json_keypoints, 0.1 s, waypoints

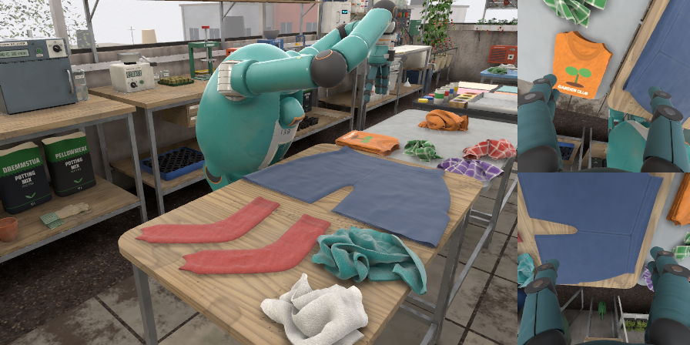R 439 6 1082, 0 0 -100, 0 100 0, 126, tips 0 -75 146, 12 74 147, -12 74 147. L 368 345 1036, 5 -9 -99, 20 -98 10, 126, tips 0 75 145, 12 -74 147, -12 -74 147. Base. Camera 779 -1171 1317, -51 77 -39, 84 55 -1
{"right": {"points": [439.1, 5.3, 1202.3, 438.8, -67.4, 1082.1, 438.5, 78.7, 1082.5], "thumb": [0.0, -74.9, 145.6], "index": [11.5, 73.6, 146.7], "middle": [-11.5, 73.6, 146.7]}, "left": {"points": [362.2, 356.4, 1155.3, 382.8, 274.2, 1043.3, 354.1, 416.7, 1028.7], "thumb": [0.0, 75.1, 145.5], "index": [11.5, -74.1, 146.5], "middle": [-11.5, -74.1, 146.5]}, "base": [0.0, 0.0, 0.000]}

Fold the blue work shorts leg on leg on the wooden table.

{"right": {"points": [440.9, 5.1, 1201.5, 439.0, -67.5, 1081.2, 438.6, 78.6, 1081.7]}, "left": {"points": [409.9, 400.1, 1141.3, 461.3, 310.5, 1046.1, 386.7, 429.6, 1006.0]}, "base": [0.1, 0.0, 0.000]}
